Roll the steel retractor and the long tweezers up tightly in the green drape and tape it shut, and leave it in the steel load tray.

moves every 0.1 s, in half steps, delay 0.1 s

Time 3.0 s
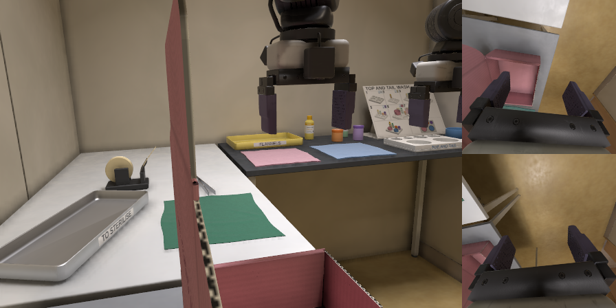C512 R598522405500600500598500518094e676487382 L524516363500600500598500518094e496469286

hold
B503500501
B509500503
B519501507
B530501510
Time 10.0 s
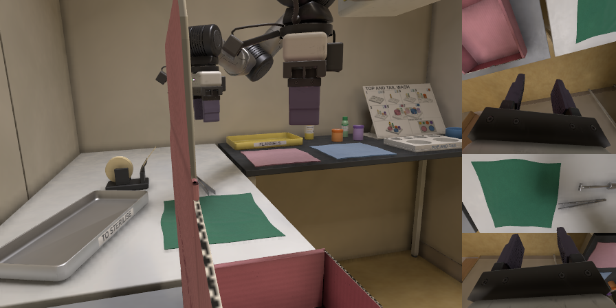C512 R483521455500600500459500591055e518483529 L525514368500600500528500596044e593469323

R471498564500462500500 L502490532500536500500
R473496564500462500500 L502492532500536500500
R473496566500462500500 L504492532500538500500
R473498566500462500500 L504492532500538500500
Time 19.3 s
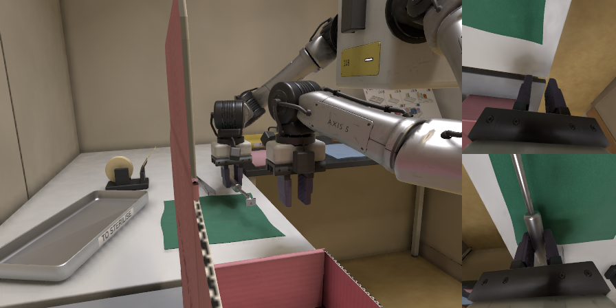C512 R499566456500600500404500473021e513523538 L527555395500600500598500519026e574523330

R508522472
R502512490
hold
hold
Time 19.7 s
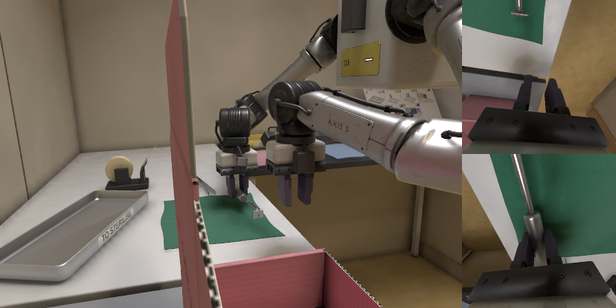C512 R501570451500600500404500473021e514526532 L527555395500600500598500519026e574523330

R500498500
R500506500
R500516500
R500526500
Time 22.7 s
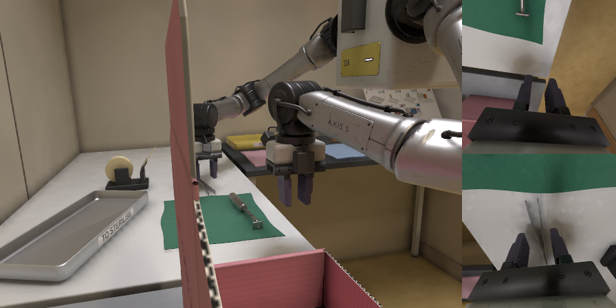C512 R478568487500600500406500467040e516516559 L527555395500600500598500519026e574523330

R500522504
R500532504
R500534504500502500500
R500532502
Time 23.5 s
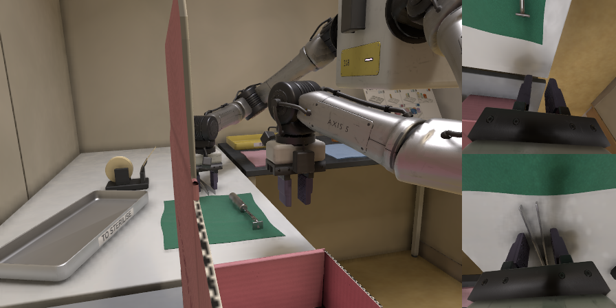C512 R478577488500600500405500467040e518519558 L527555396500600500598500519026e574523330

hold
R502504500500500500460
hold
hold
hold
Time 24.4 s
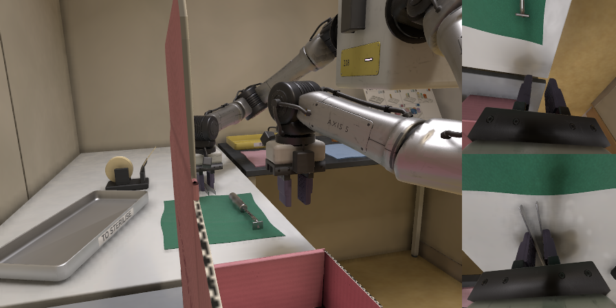C512 R478577488500600500405500467017e518519559 L527555396500600500598500519026e574523330

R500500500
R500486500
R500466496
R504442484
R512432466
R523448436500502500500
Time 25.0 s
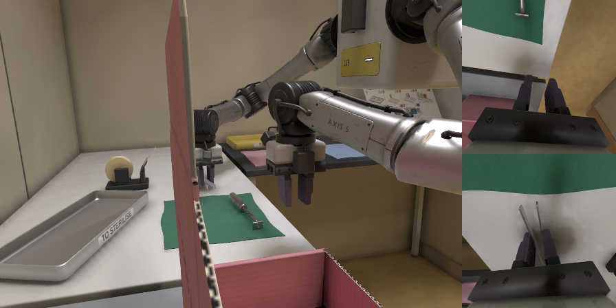C512 R479571487500600500405500467018e517517559 L527555396500600500598500519026e574523330

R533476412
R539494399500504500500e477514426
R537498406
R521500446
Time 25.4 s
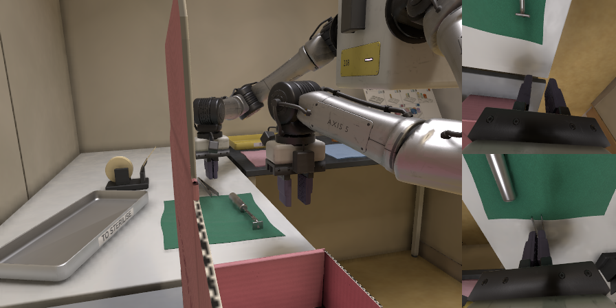C512 R485564471500600500405500469000e513518548 L527555395500600500598500519026e574523330

R506500482
R500500502
R500500504500500500540
R496504512
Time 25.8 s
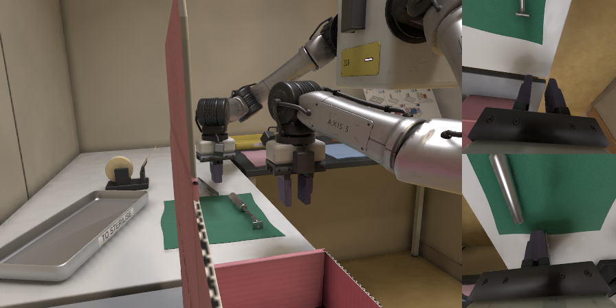C512 R488564464500600500405500470000e511519542 L527555396500600500598500519026e574523330

R490508526500498500500
R485510542500496500500
R483510548500494500500
R483510548
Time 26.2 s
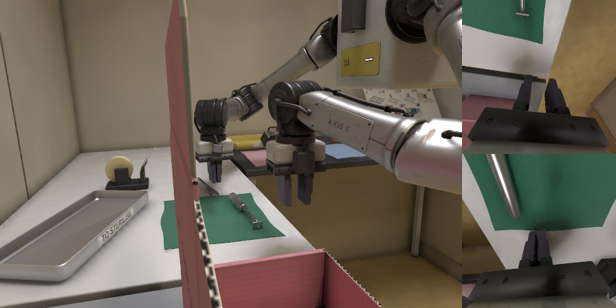C512 R486565469500600500405500468008e512518546 L527555395500600500598500519026e574523330

R483512548500496500500
R483514548500496498500
R485520544500496498500
R490530530
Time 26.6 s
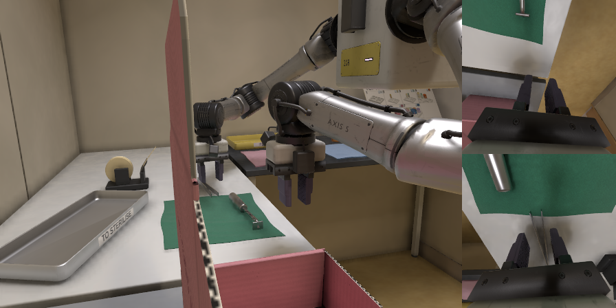C512 R482568479500600500406500465040e514517554 L527555395500600500598500519026e574523330

R496540514
R500542500
R500536498
R500522500
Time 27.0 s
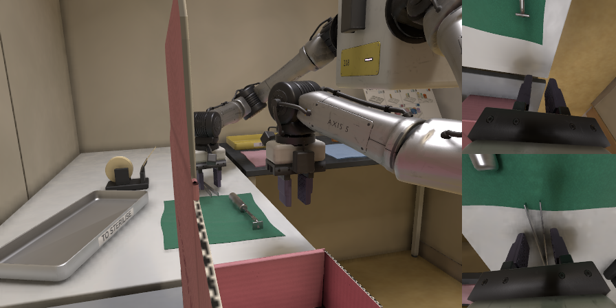C512 R481575483501600500407501464040e517519556 L527555396500600500598500519026e574523330

hold
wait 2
R502504502500500500460
hold
hold
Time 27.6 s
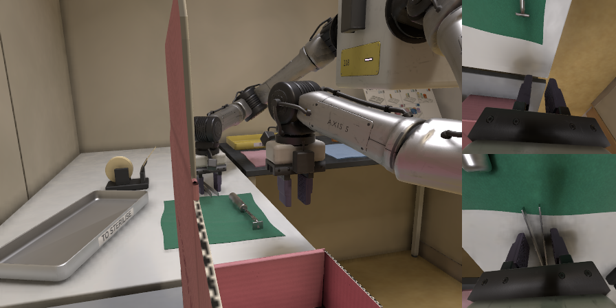C512 R481577483500600500407500464040e517520555 L527555395500600500598500519026e574523330

hold
hold
hold
hold
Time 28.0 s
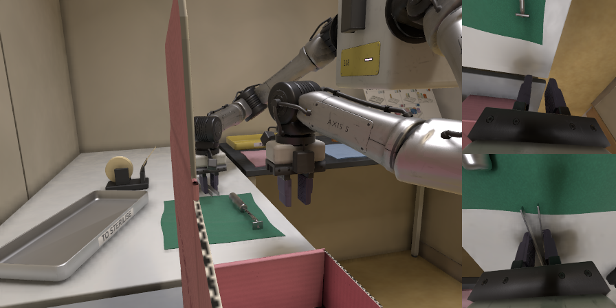C512 R481577483500600500407500464018e517520555 L527555396500600500598500519026e574523330

hold
R502496500
R502478500
R502454490
R508432472
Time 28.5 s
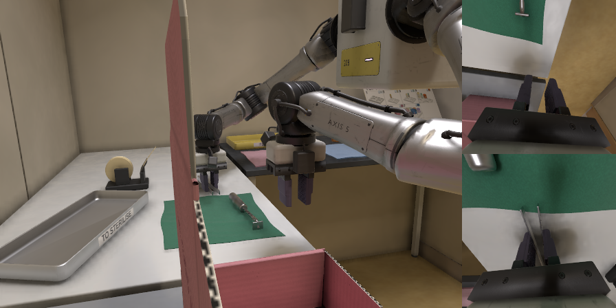C512 R481574483500600500407500464017e517519556 L527555395500600500598500519026e574523330

R519434444500502500500
R529462416500504500500
R537488396500506500500
R541498391500506500500
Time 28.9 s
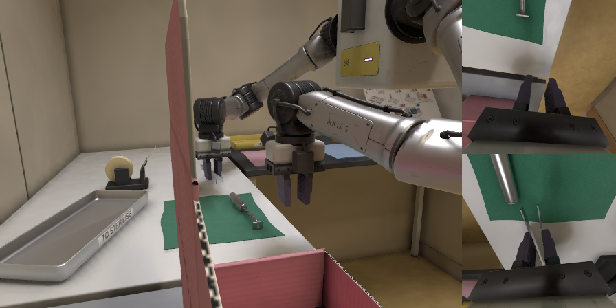C512 R486564470500600500406500466017e513517550 L527555396500600500598500519026e574523330

R541500391500506500500
R539500393500506500500
R539504395500506500500
R537512398500506500500
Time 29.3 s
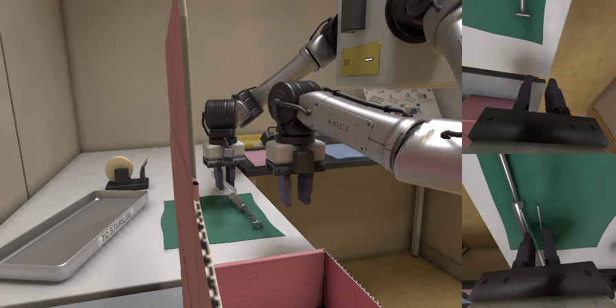C512 R494564448500600500404500471017e511522530 L527555396500600500598500519026e574523330

R529520414
R519526440500502500500
R508524466
R502514488
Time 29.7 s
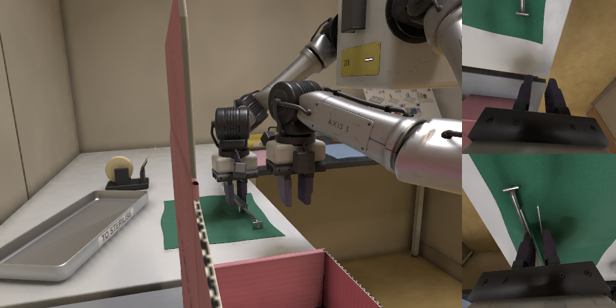C512 R500569432500600501404501473017e512525513 L527555395500600500598500519026e574523330

hold
hold
R500500500
R500506500
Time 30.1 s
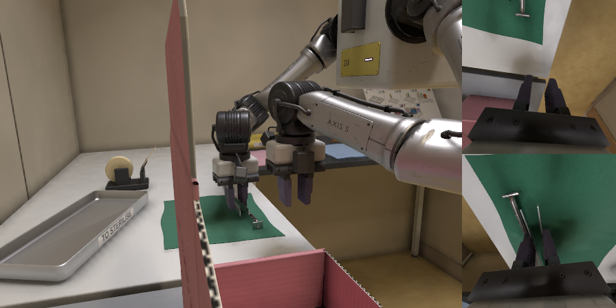C512 R500569431500600500404500473017e513525512 L527555396500600500598500519026e574523330

R500520500
R500530500
R500534500
R500528500500500500510
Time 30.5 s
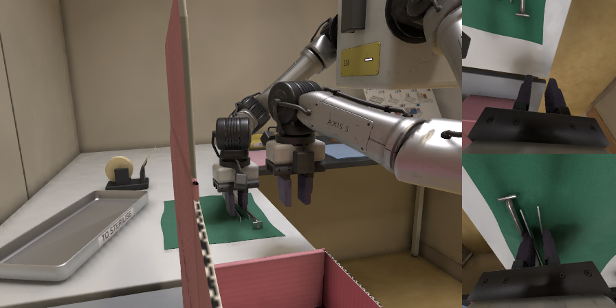C512 R500574431500600500404500473017e514526511 L527555396500600500598500519026e574523330

R500514500500500500506
hold
hold
hold
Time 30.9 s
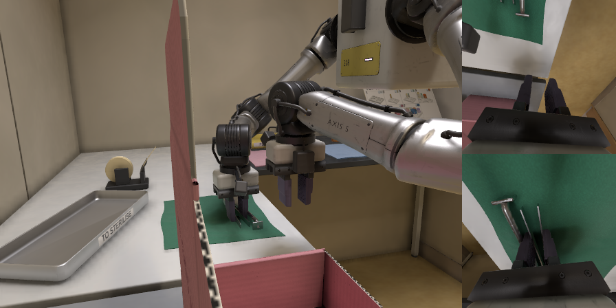C512 R500577431500600501404501473021e515527511 L527555396500600500598500519026e574523330

hold
hold
hold
R500484500 L496504514
R500464504500500500503e486484508 L492510530e474514520
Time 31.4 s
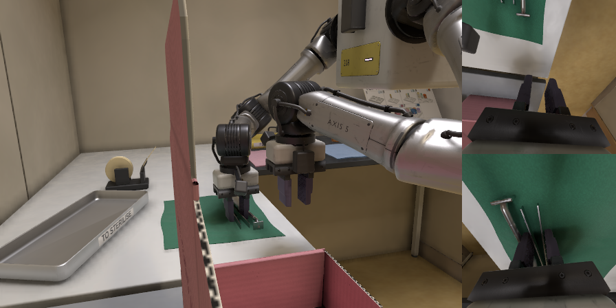C512 R500576431500600501404501473023e515527511 L527555396500600500598500519026e574523330

R506446522500502500500 L485516554e450514529
R511442544500504500500 L479522570e437520543
R525462570500506500500 L477526584e429524555
R533488592500508500500 L477532590e437532565
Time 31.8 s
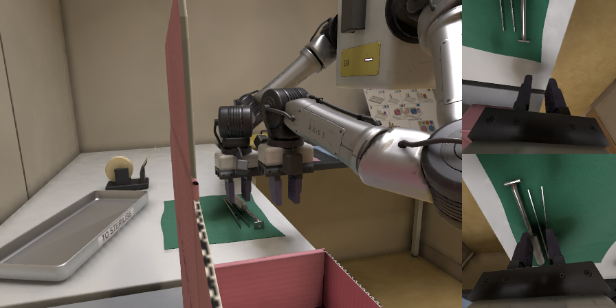C512 R502566437500600500403500475026e512525516 L523558407500600500598500519026e565526336

R541504597500510500500 L479536584
R541510589500508500500 L485542574
R537516561 L489536552
R530522532500502498500 L494528532
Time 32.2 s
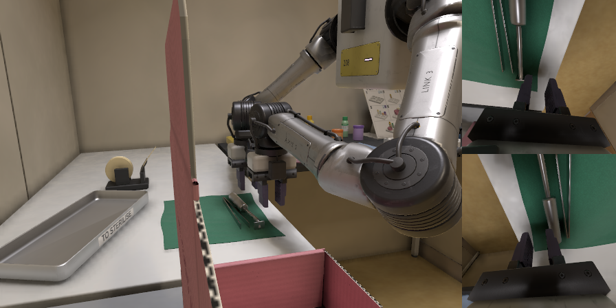C512 R509566456499600500402499480026e516527535 L519566424500600500598500519026e555533350

R516516510 L496514514
R506506502
hold
hold
R498512500 L498512498
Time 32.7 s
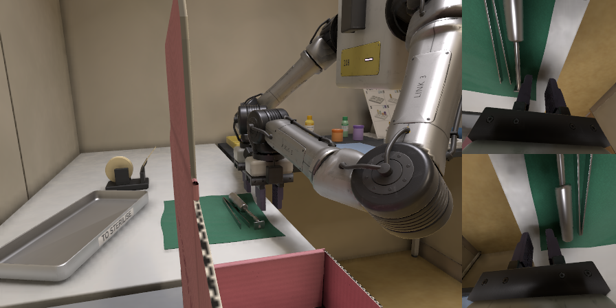C512 R512569458500600500402500481026e518529540 L518569427500600500598500520026e553536354

R498524500 L496524498
R498532500 L498532500
R498530500 L500530500
R498528498 L500528500
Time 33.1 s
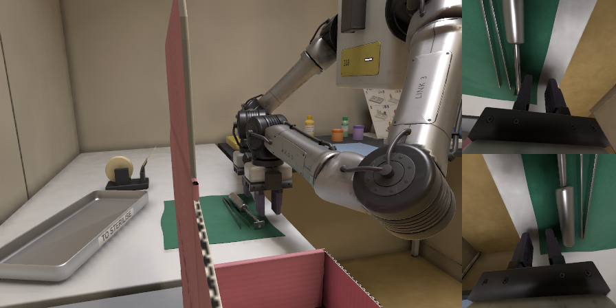C512 R512573458500600500402500481026e519530540 L518573426500600500598500520026e554536354

R500522498 L498522500
R500514500 L498512500
L500506500
R502504502502500500474 L502506500500500500474
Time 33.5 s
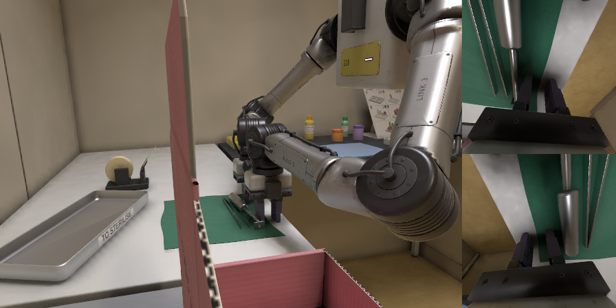C512 R512577458500600500402500481026e520531539 L518577426500600500598500519026e556537354

hold
hold
hold
hold
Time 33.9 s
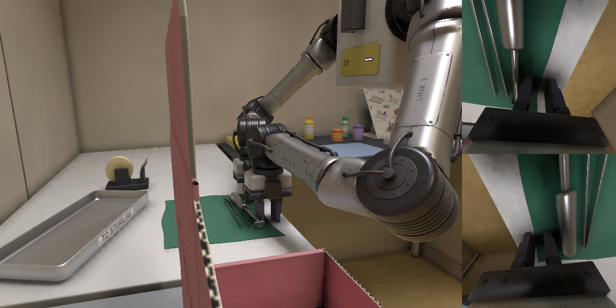C512 R512577458499600500402499481015e520531539 L518577426499600500598501519025e556537354

hold
R504506502
hold
hold
